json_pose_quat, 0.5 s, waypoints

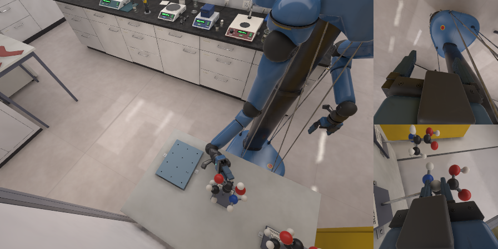R 443 -326 152, 84 42 35, -37 -4 93, 25. L 81 215 63, 0 0 -100, 0 -100 0, 94. Base. Camera 677 -455 1002, -52 -12 -84, -12 99 -6
{"right": {"position": [0.443, -0.326, 0.152], "rotation": [0.478, 0.268, 0.501, 0.670], "gripper": 0.025}, "left": {"position": [0.081, 0.215, 0.063], "rotation": [0.000, 1.000, 0.001, 0.001], "gripper": 0.094}, "base": [0.000, 0.000, 0.000]}

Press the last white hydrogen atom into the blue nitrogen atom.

{"right": {"position": [0.451, -0.329, 0.155], "rotation": [0.480, 0.270, 0.500, 0.668], "gripper": 0.000}}
